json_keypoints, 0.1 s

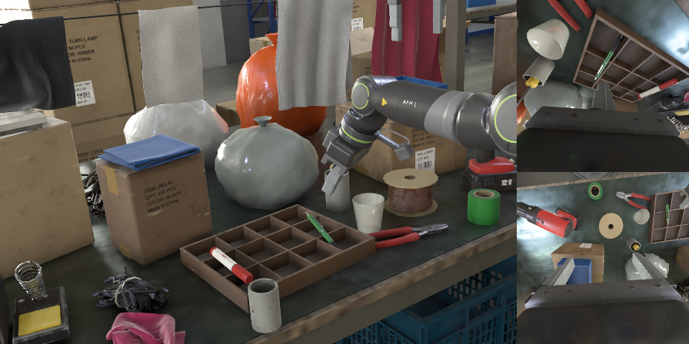R 599 38 1146, 0 0 -100, 0 100 0, 110. L 517 352 902, 47 16 -87, -43 90 -7, 0. Camera -281 950 1294, 82 -46 -33, -51 -85 -9
{"right": {"points": [599.0, 38.6, 1266.3, 598.6, -26.6, 1146.4, 598.8, 103.4, 1146.2]}, "left": {"points": [460.7, 333.1, 1006.1, 512.6, 361.0, 901.0, 521.2, 343.0, 902.4]}}

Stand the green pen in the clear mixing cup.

{"right": {"points": [598.9, 38.7, 1266.2, 598.6, -26.4, 1146.2, 598.8, 103.6, 1146.1]}, "left": {"points": [462.0, 331.5, 1005.1, 507.4, 373.2, 899.3, 527.7, 329.8, 901.9]}}
